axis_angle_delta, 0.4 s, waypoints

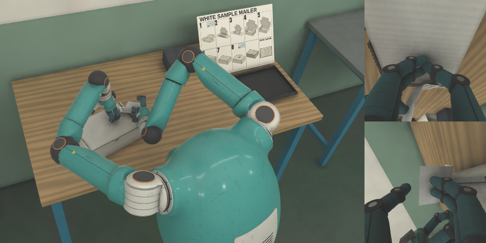R 503 -47 946, 88 -33 -34, -21 37 -91, 32, tips 0 -34 146, 12 16 146, -12 16 147. L 544 47 897, 1 -21 -98, 100 4 0, 0, tips 0 4 143, 12 -4 145, -12 -6 146. Base. Camera -416 582 2123, 48 -46 -75, -61 -78 10

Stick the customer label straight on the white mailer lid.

right position: 0.1 0.1 -0.3; rotation: 0.50 0.74 0.45 13.0; thumb: 0.0 0.0 0.0; index: 0.0 0.0 0.0; middle: 0.0 0.0 0.0
left position: 0.1 0.0 -0.6; rotation: -0.46 0.86 0.22 0.2; thumb: 0.0 0.0 0.0; index: 0.0 0.0 0.1; middle: 0.0 0.0 0.0
base: 0.0 0.0 0.0
